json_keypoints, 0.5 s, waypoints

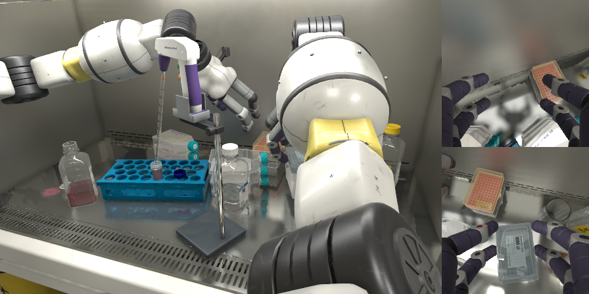R 950 167 142, 36 32 -87, 71 -70 3, 69, tips 30 -47 234, 29 47 235, -29 52 236, -29 -52 236. L 921 434 175, 57 12 -81, 20 -98 0, 112, tips 29 69 235, 29 -68 234, -29 -69 234, -29 69 234. Camera 322 -328 501, 53 74 -41, 80 -60 -5
{"right": {"points": [907.0, 127.7, 247.4, 918.5, 197.7, 140.9, 981.7, 135.5, 143.8], "thumb": [29.9, -47.3, 234.1], "index": [29.5, 47.0, 234.7], "middle": [-29.5, 52.1, 235.8], "ring": [-29.5, -52.3, 235.8]}, "left": {"points": [852.2, 419.5, 272.4, 934.3, 369.4, 175.1, 907.8, 498.3, 175.3], "thumb": [29.5, 68.8, 234.6], "index": [29.5, -68.4, 234.3], "middle": [-29.5, -68.7, 234.1], "ring": [-29.5, 68.8, 234.5]}}

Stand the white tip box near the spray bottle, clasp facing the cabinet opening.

{"right": {"points": [859.4, 83.4, 250.4, 843.2, 149.9, 142.1, 924.9, 113.9, 144.7], "thumb": [29.9, -47.6, 234.2], "index": [29.5, 46.6, 234.5], "middle": [-29.5, 30.4, 230.6], "ring": [-29.5, -29.9, 230.5]}, "left": {"points": [852.2, 419.2, 272.6, 934.4, 369.0, 175.1, 907.6, 498.4, 175.5], "thumb": [29.5, 69.2, 234.6], "index": [29.5, -68.7, 234.4], "middle": [-29.5, -69.1, 234.1], "ring": [-29.5, 69.1, 234.5]}}
